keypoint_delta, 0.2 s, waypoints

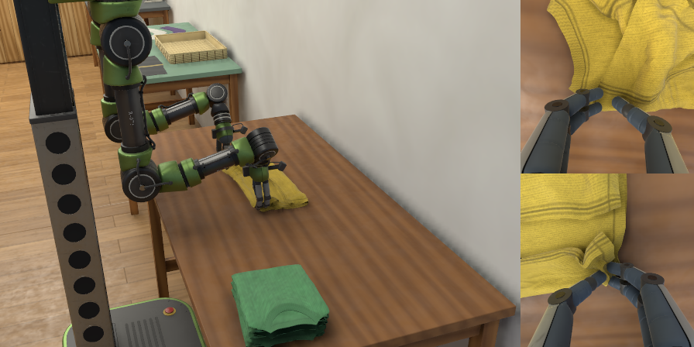R -20 857 1583, 5 100 2, 28 0 -96, 0, tips 0 -9 145, 12 8 146, -12 7 147. L -142 856 1878, 0 100 0, 31 0 -95, 12, tips 0 15 146, 12 -14 147, -12 -14 146. Base. Camera 876, -1 43 90, 100 3 0

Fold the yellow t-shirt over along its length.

R500501500t500515493i500489496m500485494 L500501506502501495498501503t500500500i500500500m500500500 B500499500
